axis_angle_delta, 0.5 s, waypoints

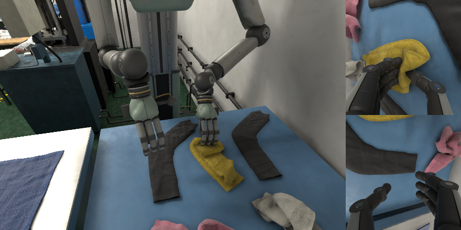R 525 -126 981, 37 6 -93, 92 14 37, 50, tips 0 -35 145, 23 32 146, 0 33 147, -23 33 146. L 456 88 867, 62 -11 -77, -78 -5 -62, 10, tips 0 13 144, 23 -11 146, 0 -14 147, -23 -13 147. Base. Camera 898 -130 1378, -77 15 -62, 21 98 -2

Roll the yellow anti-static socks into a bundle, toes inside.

right position: -0.1 0.0 0.0; rotation: 0.96 0.03 -0.28 0.3; gripper: 5.0; thumb: 0.0 -0.1 0.0; index: 0.0 0.1 0.0; middle: 0.0 0.0 0.0; ring: 0.0 0.0 0.0
left position: -2.7 1.0 0.0; rotation: 0.00 -0.01 -1.00 6.9; gripper: 0.7; thumb: 0.0 0.0 0.1; index: 0.0 0.1 0.0; middle: 0.0 0.3 -0.1; ring: 0.0 0.2 0.0
base: -0.1 0.0 0.0
